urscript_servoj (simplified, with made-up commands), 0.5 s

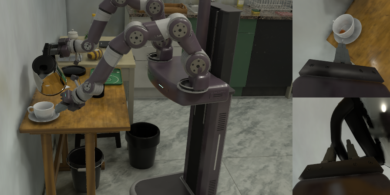R joints 12 16 47 92 17 -56 -30, 599 -358 1008, 88 -43 -18, 34 86 -38, 34. L joints -15 30 59 60 133 27 -15, 588 -33 835, 60 -51 -62, -79 -28 -54, 0. Torso joints 664. Base. Camera 696 1346 1512, -32 -85 -41, -94 33 4
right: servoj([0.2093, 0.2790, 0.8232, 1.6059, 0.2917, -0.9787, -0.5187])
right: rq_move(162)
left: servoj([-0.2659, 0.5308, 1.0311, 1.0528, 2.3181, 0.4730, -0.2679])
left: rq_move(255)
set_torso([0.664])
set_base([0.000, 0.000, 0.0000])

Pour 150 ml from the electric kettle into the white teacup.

right: servoj([0.2129, 0.2641, 0.8132, 1.6167, 0.2905, -0.9434, -0.5076])
right: rq_move(255)
left: servoj([-0.2656, 0.5290, 1.0333, 1.0535, 2.3198, 0.4745, -0.2700])
